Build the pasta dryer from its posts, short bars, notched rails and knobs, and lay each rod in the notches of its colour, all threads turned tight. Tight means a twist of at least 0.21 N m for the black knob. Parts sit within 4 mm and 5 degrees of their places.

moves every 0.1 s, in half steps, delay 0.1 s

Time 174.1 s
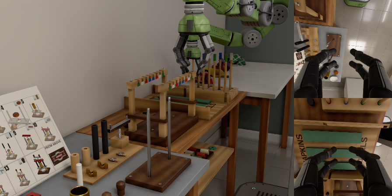C515 R558592711500600500590500457029t519477646i518522646m482523647r482477647e634546713 L537545520501600500591499459034t518525646i518475646m482475646r482525646e585501579

R503482500
R500494500
hold
hold
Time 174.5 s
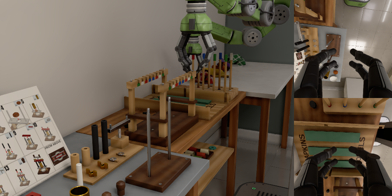C515 R559588711500600500590500457029t519477646i518522646m482523647r482477647e634545713 L538545520500600500591499459034t518525646i518475646m482475646r482525646e585501579

hold
hold
B501495500
B506484500
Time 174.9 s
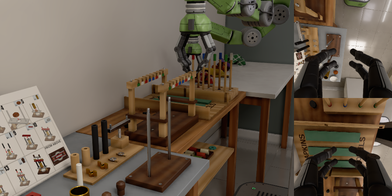C515 R559588711501600500590500457029t519477646i518522646m482523647r482477647e634545713 L537545520501600500591499459034t518525646i518475646m482475646r482525646e585501579

R502498503 B512470500
B515461500
B515461500
B511472500
